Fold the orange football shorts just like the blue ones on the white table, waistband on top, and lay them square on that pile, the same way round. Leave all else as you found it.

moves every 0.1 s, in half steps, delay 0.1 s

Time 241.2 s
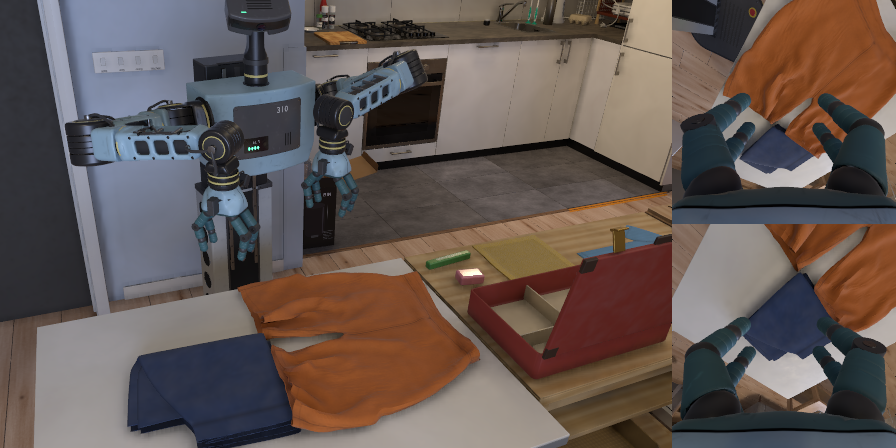C528 R447655512500600500593500463068t519458631i519542631m481542631r481458631e376613540 L499656562500600500585500448069t519543631i519458631m481458631r481542631e544592623

B497519450
B498516459
B498512469
B498508479
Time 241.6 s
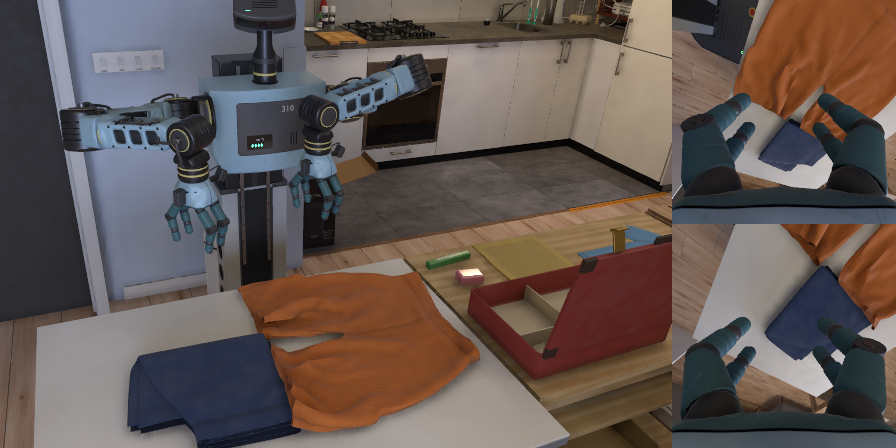C528 R432655519500600500586500449068t519458631i519542631m481542631r481458631e367613557 L492656560500600500576500435069t519543631i519458631m481458631r481542631e546592613

B499504488
hold
hold
hold
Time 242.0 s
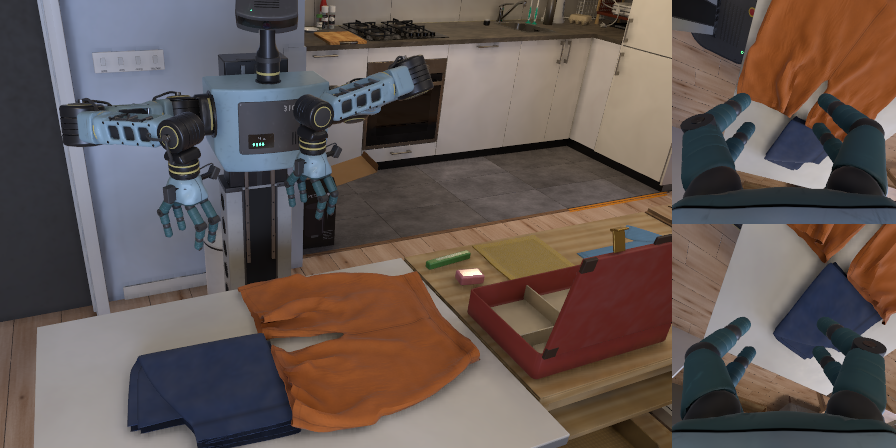C528 R428655521500600500584500446068t519458631i519542631m481542631r481458631e365613562 L489656559500600500573500432069t519543631i519458631m481458631r481542631e546592611

hold
hold
R503500511500486500500i500499500m500499500r500501500 L516500508500516500500t500499500
R504502517500474500500 L530500512500530500500i500502500m500502500r500498500
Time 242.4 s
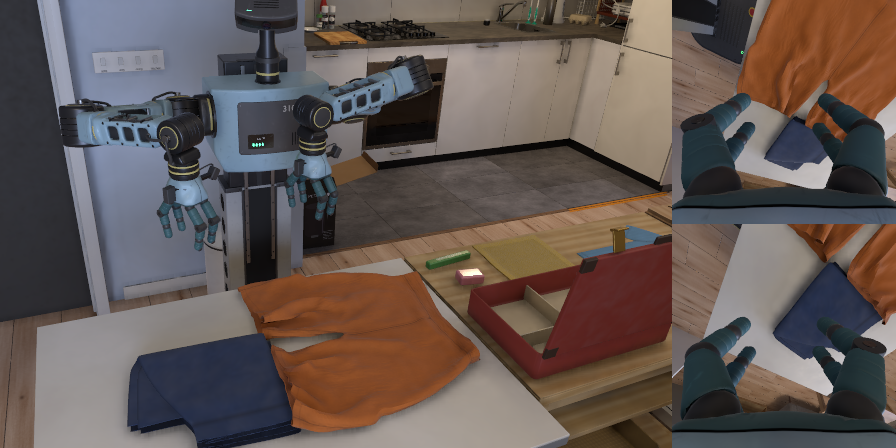C528 R428655521500600500584500446068t519458631i519542631m481542631r481458631e365613562 L489656559500600500574500432069t519543631i519458631m481458631r481542631e546592611

R504504524500462500500t500504500i500493500m500493500r500507500 L542502515500542500500i500501500m500501500r500499500
R506504526500458500500t499500500i500500499m500499500r500500499 L545502518500546500500
R505506528500458500500t500504500i500494500m500494500r500506500 L547504518500548500500t500499500
R505506528500458500500t499500500i500502500m500502500r500498500 L545504518500550500500i500501500m500501500r500499500
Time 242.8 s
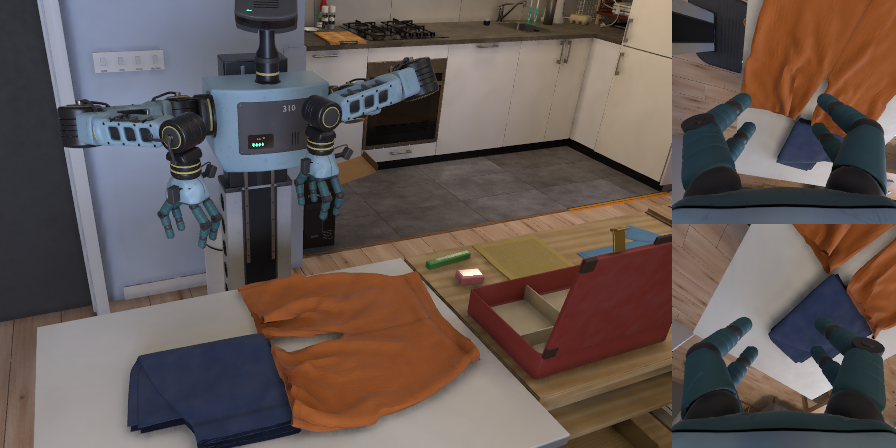C528 R429656523500600500592500461063t519460631i519539631m481539631r481461631e364614563 L495656561500600500559500420068t519542631i519458631m481458631r481542631e551594613

R505508528500456500500 L545504518500550500500t500496500i500507500m500507500r500493500
R506508526500456500500i500502500m500502500r500498500 L545504518500550500500t500499500i500501500m500501500r500499500
R508510527500456500500 L545506518500548500500t500495500i500508500m500508500r500492500
R507510529500458500500t501501500i500498500m500498500r500501500 L543506517500548498500t500499500i500499500m500499500r500501500
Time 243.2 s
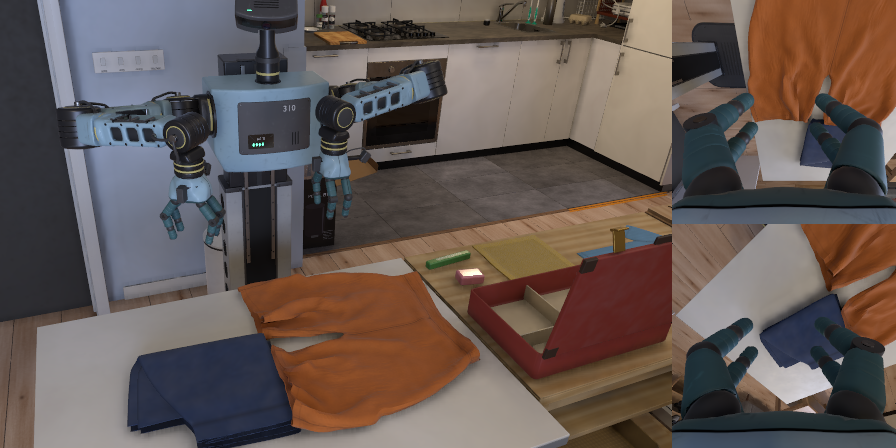C528 R429658527500600500599499484064t518460631i519540631m481540631r481460631e362615564 L502657563499600500535500406062t519540631i519462631m481462631r481538631e557596617

R509512529500458500500i500499500m500499500 L543508517500548498500
R509512529500458500500t501500500 L541508517500550498500i500498500m500498500r500502500
R510512527500456500500t500504499i500494499m500494499r500507499e500500500 L541508517500550500500
R510512527500456500500t500501500i500499500m500499500r500501500e500500500 L541508519500548500500t500499500m500501500
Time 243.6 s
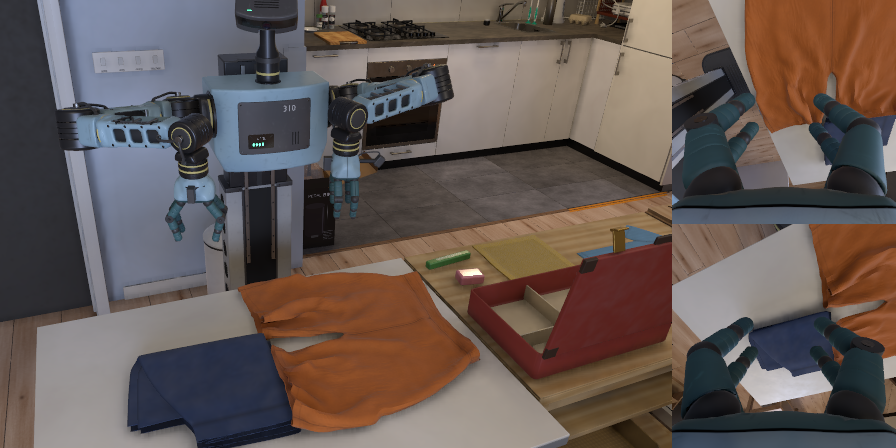C528 R430659531500600500600500505062t519461631i519539631m481539631r481461631e362616564 L508658565500600500512500401060t519538631i519462631m481462631r481538631e562599621

R509514529500456500500t500504500i500493500m500494500r500506500e502496500 L541508517500548500500
R509514529500458500500t499500500i500501500m500501500r500498500e500502500 L539508518500548500500i500502500m500502500r500498500
R511516530500458500500 L537508516500548500500t500495500i500507500m500507500r500492500
R511516530500458500500t500499500r500498500 L537508516500548500500t500499500i500501500m500501500r500499500
